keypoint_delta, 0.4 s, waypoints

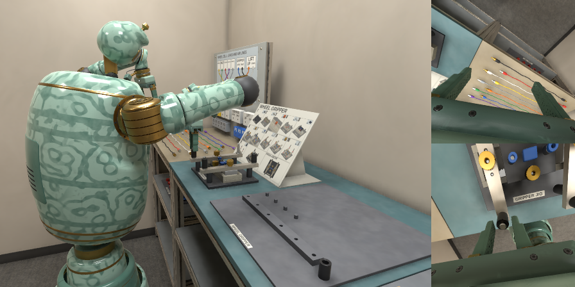R -87 276 1065, 1 100 0, 35 0 -94, 31. L -305 115 1270, 16 98 13, -65 0 76, 110. Base. Camera 388, 0 24 97, 100 0 0

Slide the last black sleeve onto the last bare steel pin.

R538471443498500500498500500 L500500500500500498500499498 B500500500
